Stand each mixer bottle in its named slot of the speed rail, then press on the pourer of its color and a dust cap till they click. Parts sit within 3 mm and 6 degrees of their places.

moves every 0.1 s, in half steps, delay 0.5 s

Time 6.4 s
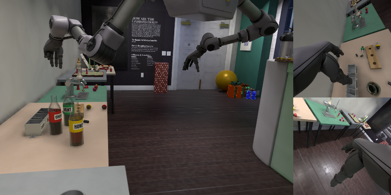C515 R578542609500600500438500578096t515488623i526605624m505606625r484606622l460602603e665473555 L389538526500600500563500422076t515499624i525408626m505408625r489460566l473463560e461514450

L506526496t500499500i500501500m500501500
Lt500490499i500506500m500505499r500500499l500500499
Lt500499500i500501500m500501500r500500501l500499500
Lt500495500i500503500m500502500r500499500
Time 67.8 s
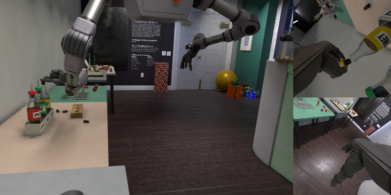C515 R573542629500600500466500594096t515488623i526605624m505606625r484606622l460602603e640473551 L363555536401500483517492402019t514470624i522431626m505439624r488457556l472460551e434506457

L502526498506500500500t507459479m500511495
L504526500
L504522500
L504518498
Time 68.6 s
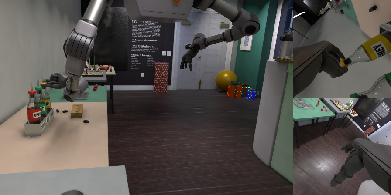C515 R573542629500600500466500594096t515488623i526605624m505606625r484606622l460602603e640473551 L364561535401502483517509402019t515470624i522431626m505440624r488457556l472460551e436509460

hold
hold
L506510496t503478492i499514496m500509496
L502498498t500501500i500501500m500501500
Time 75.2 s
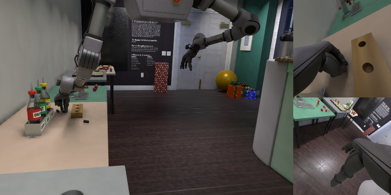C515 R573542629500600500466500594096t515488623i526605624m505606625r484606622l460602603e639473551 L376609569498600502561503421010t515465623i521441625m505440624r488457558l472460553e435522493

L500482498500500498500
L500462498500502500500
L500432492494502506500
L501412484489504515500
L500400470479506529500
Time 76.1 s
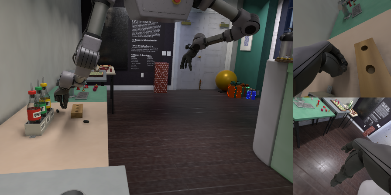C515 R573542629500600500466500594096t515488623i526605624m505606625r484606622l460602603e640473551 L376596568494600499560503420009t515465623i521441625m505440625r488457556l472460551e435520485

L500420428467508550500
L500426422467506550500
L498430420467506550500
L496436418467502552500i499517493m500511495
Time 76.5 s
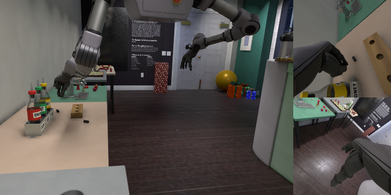C515 R573542629500600500466500594096t515488623i526605624m505606625r484606622l460602603e640473551 L375574554459588477553502415009t515465623i521441625m505440625r488457556l472460551e439517474

L492442418467500552500
L488450421469496554500
L482456421469492554500
L478464427471490552500
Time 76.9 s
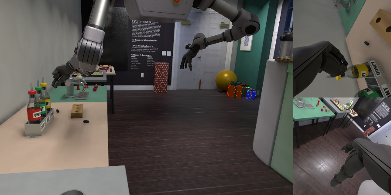C515 R573542629500600500466500594096t515488623i526605624m505606625r484606622l460602603e640473551 L374558538432562462549500413009t515465623i521441625m505440625r488457556l472460551e444512462

L478474433472490548500
L484496453482492533500
L491516474489496517500
L498518492
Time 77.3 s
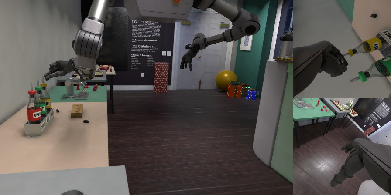C515 R573542629500600500466500594096t515488623i526605624m505606625r484606622l460602603e640473551 L370546521417524450552500415009t515465623i521441625m505440625r488457556l472460551e444506453

L500510498498498502500
hold
L500500500500500500500
L500502500
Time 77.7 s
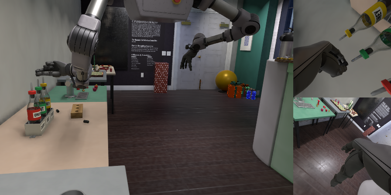C515 R573542629500600500466500594096t515488623i526605624m505606625r484606622l460602603e639473551 L367545513417502445555501417009t515465623i521441625m505440625r488457556l472460551e442504452

L500508500
L500516502
L500524502
L500528500500500502500
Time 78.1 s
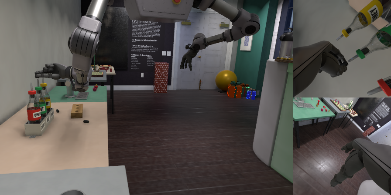C515 R573542629500600500466500594096t515488623i526605624m505606625r484606622l460602603e640473551 L367546513417500444556501417009t515465623i521441625m505440625r488457556l472460551e442505453

L500524498
L500518498
L500510500t505474489m500510496
hold
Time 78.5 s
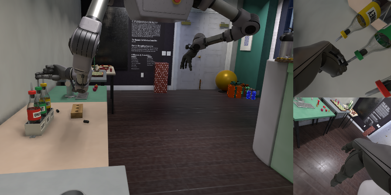C515 R573542629500600500466500594096t515488623i526605624m505606625r484606622l460602603e640473551 L367550513417500444556501417009t515465623i521441625m505440625r488457556l472460551e443506454

hold
hold
Lt502486496i499509497m500505498
Lt499500500i500501500m500501500
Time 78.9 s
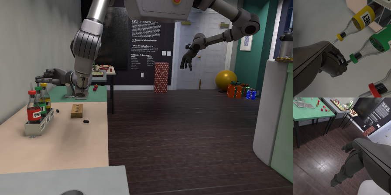C515 R573542629500600500466500594096t515488623i526605624m505606625r484606622l460602603e640473551 L367553513417499444556502417009t515465623i521441625m505440625r488457556l472460551e444508456

L500500500t500501500i500499500m500499500
hold
Lt501500500i500499500m500499500
Li500499500m500499500
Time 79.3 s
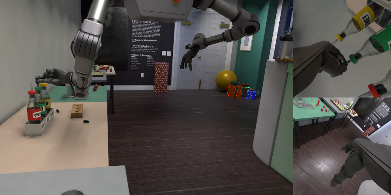C515 R573542629500600500466500594096t515488623i526605624m505606625r484606622l460602603e640473551 L367553513417500444556502417010t516465623i522441625m505440625r488457556l472460551e444508456

Lt500504500i501495500m500495500
Lt500505500i501495500r500502505l500501504
Lm500497500r500501505l501502505
Lr500501505l500502506
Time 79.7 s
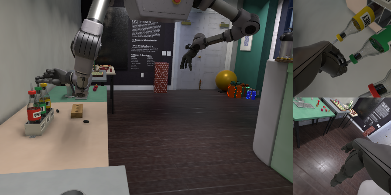C515 R573542629500600500466500594096t515488623i526605624m505606625r484606622l460602603e639473551 L367553513417500444556502417014t515468624i522439626m505438625r488457556l472460551e444508456

Lr500501505l500501505
L500498500r500501505
L500490500
L500480500
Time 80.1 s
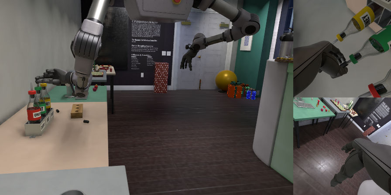C515 R573542629500600500466500594096t515488623i526605624m505606625r484606622l460602603e640473551 L367553513417500444556502417023t515472624i522434626m505434625r488459560l473461554e444508456

L500466500
L500454498
L504456492
L507470482
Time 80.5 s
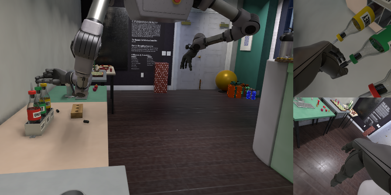C515 R573542629500600500466500594096t515488623i526605624m505606625r484606622l460602603e640473551 L367551513417500444556502417024t515473624i522434626m505434625r489460566l473462559e443508456

L511488475500500500500
L511502475
L507512482
L503518490
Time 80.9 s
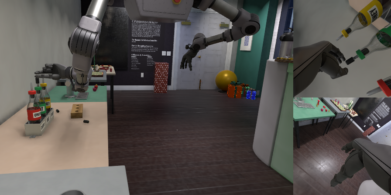C515 R573542629500600500466500594096t515488623i526605624m505606625r484606622l460602603e640473551 L368544512417500444556502417024t515473624i522434626m505434625r489460566l473462559e442504452

L502520498
L502520498
L504518498
L506522496
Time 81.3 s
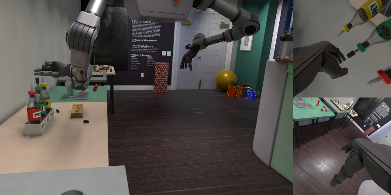C515 R573542629500600500466500594096t515488623i526605624m505606625r484606622l460602603e640473551 L370543507417500444555502417024t515473624i522434626m505434625r489460566l473462559e442501448

L508524496
Li500498500
L504514496
L502504498
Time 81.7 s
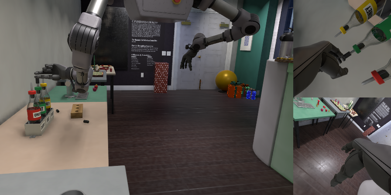C515 R573542629500600500466500594096t515488623i526605624m505606625r484606622l460602603e639473551 L370546507417499445555503417024t515473624i522435625m505434625r489460566l473462559e443502449

L500496500i500497500
L498486502
L498482502
hold
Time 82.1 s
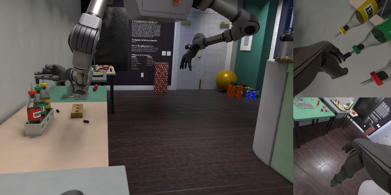C515 R573543629500600500466500594096t515488623i526605624m505606625r484606622l460602603e639473550 L370547507417499445555504417023t515473624i522435625m505434625r489460566l473462559e444503450

Li500501500
hold
hold
hold
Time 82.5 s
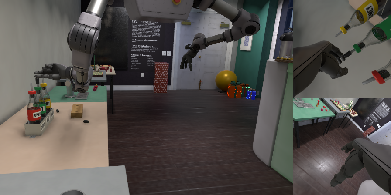C515 R573542629500600500466500594096t515488623i526605624m505606625r484606622l460602603e640473551 L370544507417500444556502417025t515473624i522432625m505434625r489460566l473462559e442501448

L493498512
L487498525
L483506529
L487516525
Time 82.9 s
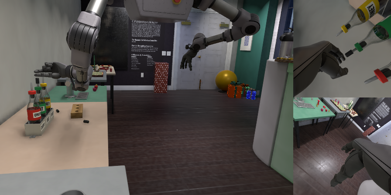C515 R573542629500600500466500594096t515488623i526605624m505606625r484606622l460602603e640473551 L370544507417500444556502417024t515473624i522433625m505434625r489460566l473462559e442501448

L493528514
L498536506
L500538500
L500532498
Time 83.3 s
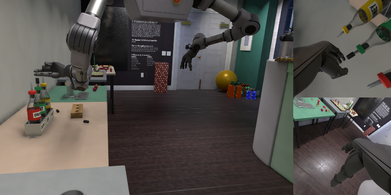C515 R573542629500600500466500594096t515488623i526605624m505606625r484606622l460602603e639473551 L367544512417500444556502417024t515473624i522433625m505434625r489460566l473462559e441503451

L500518500
hold
hold
hold
